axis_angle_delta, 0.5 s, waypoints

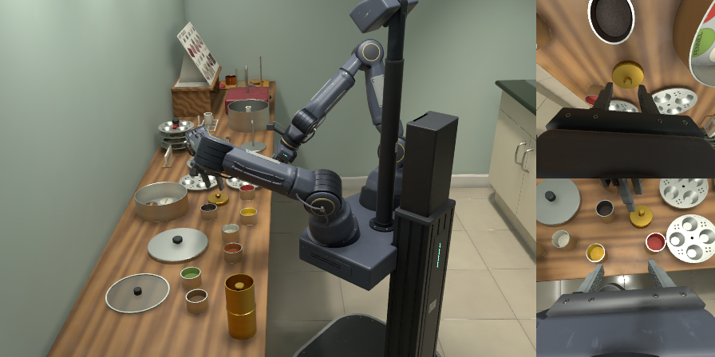R 390 82 146, 43 37 -82, 65 -76 0, 80. L 562 185 80, 9 -32 -95, 96 28 0, 45. Base. Camera -790 1336 949, 62 -66 -43, -74 -67 -3

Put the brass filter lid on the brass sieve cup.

right position: 0.0 0.0 0.0
left position: 1.2 -1.4 -2.2; rotation: 0.03 -0.02 -1.00 5.7
base: 0.0 0.0 0.0
